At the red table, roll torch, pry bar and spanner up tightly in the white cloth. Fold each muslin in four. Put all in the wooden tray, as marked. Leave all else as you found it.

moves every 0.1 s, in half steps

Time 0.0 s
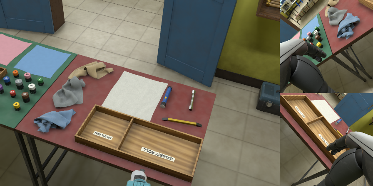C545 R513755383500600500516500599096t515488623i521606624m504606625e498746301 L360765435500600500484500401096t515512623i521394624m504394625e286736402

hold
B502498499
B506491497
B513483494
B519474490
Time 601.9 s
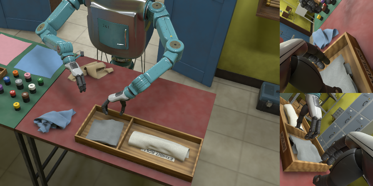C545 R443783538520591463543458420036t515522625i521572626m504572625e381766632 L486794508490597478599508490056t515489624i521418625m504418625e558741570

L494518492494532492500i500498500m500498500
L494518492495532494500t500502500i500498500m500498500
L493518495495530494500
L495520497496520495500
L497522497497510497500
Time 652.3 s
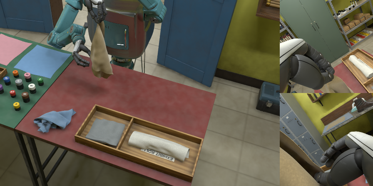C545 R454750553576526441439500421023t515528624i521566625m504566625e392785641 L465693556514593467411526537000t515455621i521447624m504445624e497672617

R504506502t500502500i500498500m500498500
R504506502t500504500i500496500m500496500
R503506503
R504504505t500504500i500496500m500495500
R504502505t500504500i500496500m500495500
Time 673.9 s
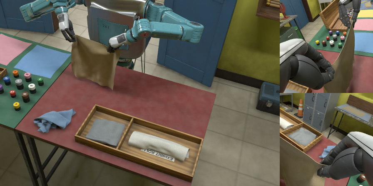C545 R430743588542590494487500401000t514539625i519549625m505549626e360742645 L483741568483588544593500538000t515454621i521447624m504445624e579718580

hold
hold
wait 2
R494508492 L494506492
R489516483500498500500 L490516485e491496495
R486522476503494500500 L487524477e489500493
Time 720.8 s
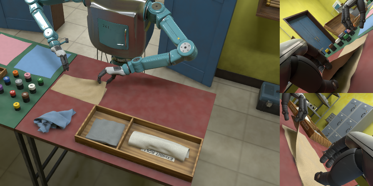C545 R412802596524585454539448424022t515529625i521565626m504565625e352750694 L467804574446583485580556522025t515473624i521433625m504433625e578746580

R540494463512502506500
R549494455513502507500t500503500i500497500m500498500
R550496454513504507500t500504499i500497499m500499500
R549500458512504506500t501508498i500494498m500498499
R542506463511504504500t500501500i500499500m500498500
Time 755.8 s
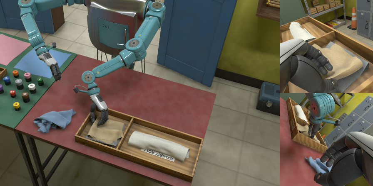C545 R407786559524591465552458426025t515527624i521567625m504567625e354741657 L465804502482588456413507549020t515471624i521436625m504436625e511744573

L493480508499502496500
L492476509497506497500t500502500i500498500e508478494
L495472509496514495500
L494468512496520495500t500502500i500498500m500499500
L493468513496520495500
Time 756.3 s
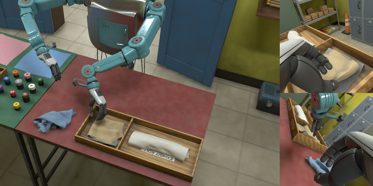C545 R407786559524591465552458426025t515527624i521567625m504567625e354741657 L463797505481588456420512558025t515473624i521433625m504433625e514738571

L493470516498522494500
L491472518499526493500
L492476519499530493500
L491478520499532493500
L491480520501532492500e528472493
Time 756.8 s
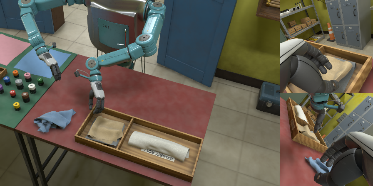C545 R408786559524591465552458426025t515527624i521567625m504567625e354741657 L461790510476588460438517577025t515473624i521433625m504433625e523732568

L489480522501530492500e525470496
L491482520502530493500
L491484520502532493500
L491484518501528494500
L493486516501522494500
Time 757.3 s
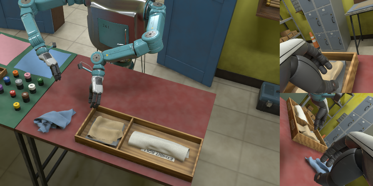C545 R408786559524591465552458426025t515527624i521567625m504567625e354741657 L458786515472590468462520590025t515473624i521433625m504433625e530726567

L495490509500514497500
hold
L500500500500502500500
L500500500
hold
L502500499t500501500i500499500m500499500
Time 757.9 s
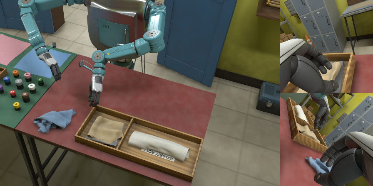C545 R407786559524591465552458426025t515527624i521567625m504567625e354741657 L457785516471591469466521592025t515473624i521433625m504433625e532725567

L512500490499504496500
L526502479501512492500t500502500i500498500m500498500
L540502470501518489500e538486500
L546502465500524484500t500503500i500498500m500497500e544484500
L551502461499528483500i500498500e548486502
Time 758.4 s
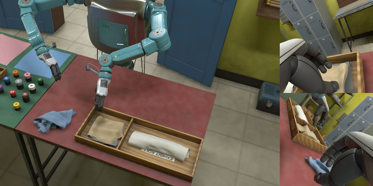C545 R408786559524591465552458426025t515527624i521567625m504567625e354741657 L466785510477593473483523596031t515476624i521430625m504430625e539723567

L554504459499528483500t500503500i500497500m500497500
L554504459499526483500
L554508462499526483500t501503500i500498500m500498500
L557514462497526484500
L558518464497528484500t500503500i500498500m500498500e536496507
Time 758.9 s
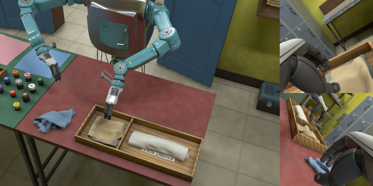C545 R407786559524591465552458426025t515527624i521567625m504567625e354741657 L481788499485596477511525596037t515479624i521427625m504427625e550722568

L556524465496528485500m500498500
L553524467496526485500i500498500m500498500
L547524472496520488500
L538518477495516491500e521518504
L521510488e515516503
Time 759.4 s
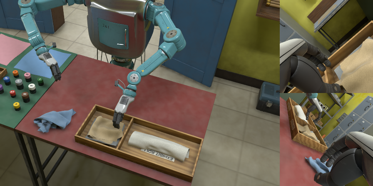C545 R407786559524591465552458426025t515527624i521567625m504567625e354741657 L494794492492597476532526591041t515481624i521425625m504425625e557724569

L507504497
hold
hold
L500506500506496498500i500501500m500501500
L501514502513490497500t500498500i500502500m500503500
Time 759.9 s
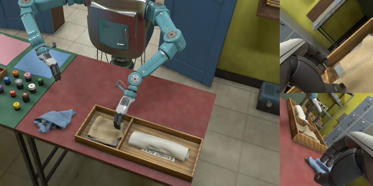C545 R408786559524591465552458426025t515527624i521567625m504567625e354741657 L494795492493597478531523592041t515481624i521425625m504425625e557725569

L501518502517484496500t500496500m500501500e474502493
L501520502522480495500t500498500i500502500m500502500e471512493
L501522502526480494500t500499500
L501524502525480493500t501494499i500505499m500503499
L498526501516486495500t500500501i500501500m500501500
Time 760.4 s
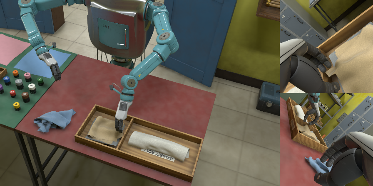C545 R407786559524591465552458426025t515527624i521567625m504567625e354741657 L495800493500600498515502599032t515476624i521430625m504429625e548727567

L498528501509494498500t500498500i500501500
L500526497t500501500i500499500
L500524497t500502500i500498500m500498500
L499520498t500504500i500497500
L500516497m500498500
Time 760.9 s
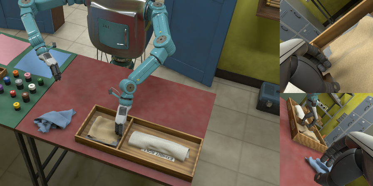C545 R407786559524591465552458426025t515527624i521567625m504567625e354741657 L495807493500600500513500599037t515479624i521427625m504427625e545731567

L500510497
hold
L500500500
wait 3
L500502500
L500504500
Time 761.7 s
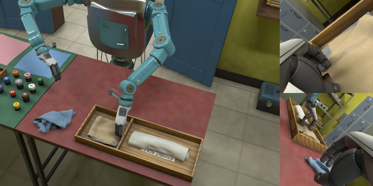C545 R407786559524591465552458426025t515527624i521567625m504567625e354741657 L495808493500600500513500599039t515480624i521427625m504426625e545732567

L500504500
L500504500
L500504500
L500504500
L500504500
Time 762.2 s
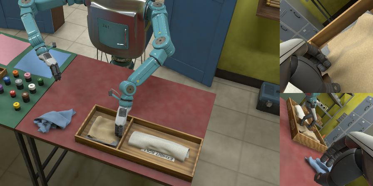C545 R407786559524591465552458426025t515527624i521567625m504567625e354741657 L495809493500600500513500599039t515480624i521427625m504426625e544733567

L500504500
hold
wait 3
L500502500
L500504500
L500506500
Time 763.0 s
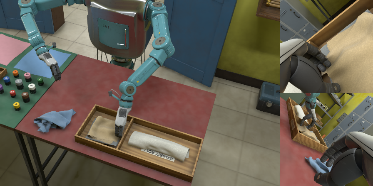C545 R407786559524591465552458426025t515527624i521567625m504567625e354741657 L495810493500600500513500599039t515480624i521427625m504426625e544733567

L500506500
hold
L500506500
hold
Li500499501
Lt500500501
L500504500502502499500t500502501i500497501m500498500
L499504498
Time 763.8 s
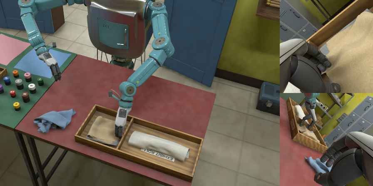C545 R407786559524591465552458426025t515527624i521567625m504567625e354741657 L495810493500600500514500599039t515480625i521426626m504426625e544734567

L497506497500504500500t500505500i501494500m500497500
L497506497500504500500t500505500
L499504496500504500500t500506500i501493500m500497500
L497504497500504500500t500506500i500494500m500497500
L497506497500506500500t500507499i500493499m500496500
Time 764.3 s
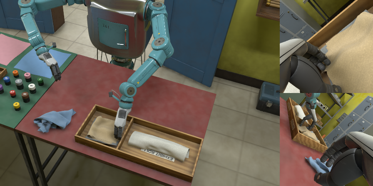C545 R407786559524591465552458426025t515527624i521567625m504567625e354741657 L494810492500600500517500599049t515485625i522420626m504422625e543734567

L497504497
L497504497500504500500t500507499i500494499m500496500
L497504497500504500500t500506500
L497504497500504500500t501507500i500495500m500497500
L496504495500504500500m500498500
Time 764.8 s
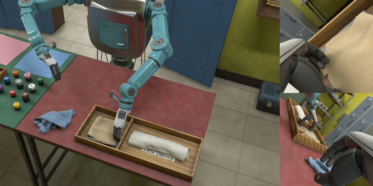C545 R407786559524591465552458426025t515527624i521567625m504567625e354741657 L494810491500600500521500598062t515492624i521414625m504417625e542735567

L496504495500504500500t501506500i500495500m500496500
L497506497500506500500
L497506497t501506500i500495500m500496500
L497504497502504499500i500496501
L497504497502504499500t501506500i500496501m500497500
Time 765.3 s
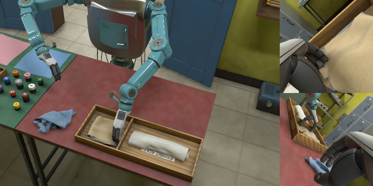C545 R407786559524591465552458426025t515527624i521567625m504567625e354741657 L493810490501600500525500597072t515497624i521409625m504412625e541737567

L497506497500504500500
L497506497500504500500t501505500i500495500m500496500
L497506497500504500500
L496506495500504500500t500504500i501493499m500496500
L496506495500504500500
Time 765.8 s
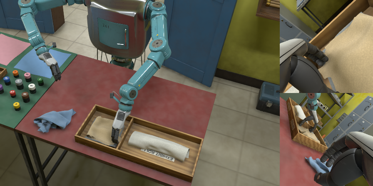C545 R407786559524591465552458426025t515527624i521567625m504567625e354741657 L493810489500600500528500596080t516502624i520407626m504408625e540738567

L497506497502504499500
Lt500501500i501495499
Lt500497501i500499500m500501500
Lt500491501i500504501m500503500
L500504500t500488501i500507501m500504500
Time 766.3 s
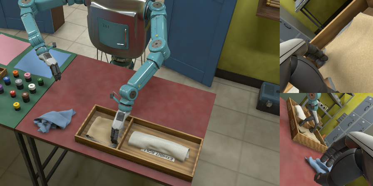C545 R407786559524591465552458426025t515527624i521567625m504567625e354741657 L492810488501600500530500596080t516502625i521405626m504407625e539738567

Lt500487501i500508501m500504500
L500506500
Lt500495500i500503500
Lt500500499i500501500
Lt500502499i500500499
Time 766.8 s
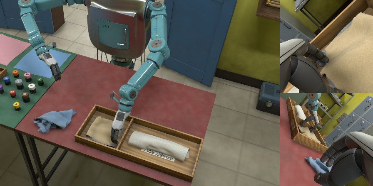C545 R407786559524591465552458426025t515527624i521567625m504567625e354741657 L492810488501600500530500596067t515493625i521410626m504411625e539738567

Lm500501500
Li500501500m500502500
L500500500i500502500
L500498500t500501500i500501500m501500500
L501494502t500503500i500499500m500498500
L501488502t500504500i500497500m500496500
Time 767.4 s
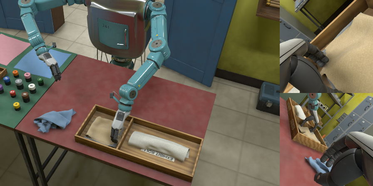C545 R407786559524591465552458426025t515527624i521567625m504567625e354741657 L492809488501600500530499595069t515495625i521410626m504411625e540738567

L501484502498500501500t500501500i500501500m500499500
L503486503497500503500
L505490506494498502500t500498500i500501500m500503500
L505492509494498502500t500499500m500501500
L505494509494498502500t501495500i500503500m500502500
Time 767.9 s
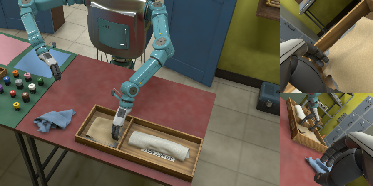C545 R407786559524591465552458426025t515527624i521567625m504567625e354741657 L493806490499600496529504596069t515495624i521411626m504412625e544734567

L506496511494498502500t500498500i500501500m500502500
L506494511493498503500t500496500i500506500m500505500
L505494509493498503500t500496500i500504500m500505500
L505496509494498502500t500493500i500506500m500505500
L506498511494496502500t500496500i500504500m500505500
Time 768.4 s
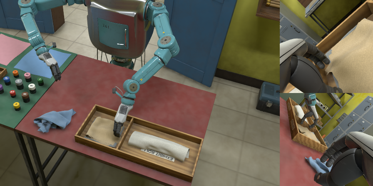C545 R407786559524591465552458426025t515527624i521567625m504567625e354741657 L494805492497599490527511596055t515488625i521418626m504418625e550732567

L505498509494496502500t500494500i500505500m500505500
L505500509496496501500t500497500i500505500m500505500
L503502507496494501500t500494500i500505500m500505500e506494501
L502504509496494501500t500496500i500505500m500505500
L503502507496494501500t500494500i500506500m500505500
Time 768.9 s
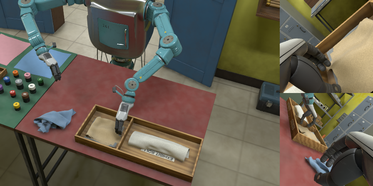C545 R407786559524591465552458426025t515527624i521567625m504567625e354741657 L495805494496599485522516596041t515482625i521425626m504425625e553731568

L503504507497494500500i501506500m500505500
L503504507497494500500t500494500i501506500m500505500
L502504506497494500500i500506500m500505500
L503504507497494503500t500494500i500506500m500505500
L503506507497494503500i500506500m500505500
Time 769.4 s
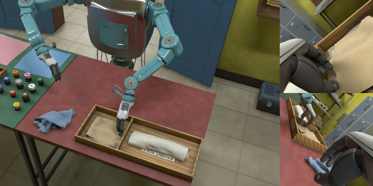C545 R407786559524591465552458426025t515527624i521567625m504567625e354741657 L496806496496598482516519597025t515474625i521434626m504433625e555733568

L502508506497494500500t500495500i500505500m500505500
L501510504502496499500t500495500m500505500
L500512503509498498500t500495500i500502500
L502512499512498498500t500496499i500504499m500502499
L499512498512498498500t500498500i500501500m500501500
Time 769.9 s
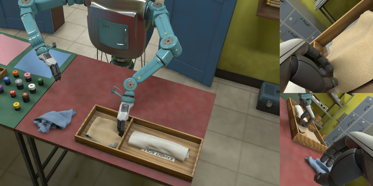C545 R407786559524591465552458426025t515527624i521567625m504567625e354741657 L497809496498599487513513598013t516468624i521440625m504439625e554734568

L500512500510498500500
L500510500507500499500i500499500
Lt499500500
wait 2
Lt500501500
Lt500502500
L502506499t500504501i500498500m500499500
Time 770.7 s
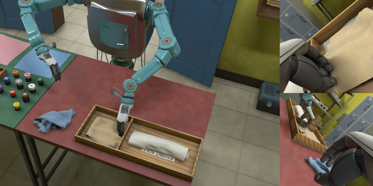C545 R407786559524591465552458426025t515527624i521567625m504567625e354741657 L496810497498600491513509599012t515466624i521440625m504439625e552734568

L500506497502502499500
L499506496502504499500t500507501i500496500m500496500
L501506494502506499500t500507500
L499506493502506499500t500509500i500496500m500496500
L499506493502508499500t500509500i500496500m500496500
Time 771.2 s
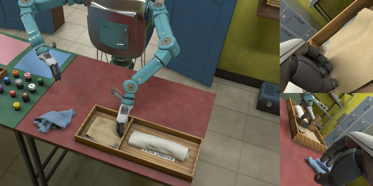C545 R407786559524591465552458426025t515527624i521567625m504567625e354741657 L496810495498600493516508598021t515471624i521436625m504435625e551734568

L498506494502508499500t500509500i500495500m500496500
L498506494502506499500t500510500i500495500m500495500
L498506494502504499500t500510501i500495501m500495500
L498506494502504499500t500510501i500495500m500495500
L499506496502504499500t500511501i500494500m500495500
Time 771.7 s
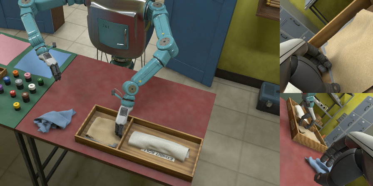C545 R407786559524591465552458426025t515527624i521567625m504567625e354741657 L495810494499600494522506597038t515481624i521428626m504428625e549734567

L501506494502504499500t501510500m500496500
L501506494t501509500i500496500m500496500
L501506494502502499500t500508500i500496500m500496500
L498506494502504499500t500508500i500495500m500495500
L498506494i500495500m500495500
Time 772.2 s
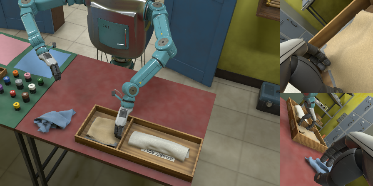C545 R407786559524591465552458426025t515527624i521567625m504567625e354741657 L495810492500600496524504597055t516491624i521421625m504421626e547735567

L499506496500502500500t500507499i500495500m500494500
L499506496i500496500
L498506494500502500500t500507499i500494500m500494500
L498504494m500496500
L499504493500502500500t500507500i500494500m500495500
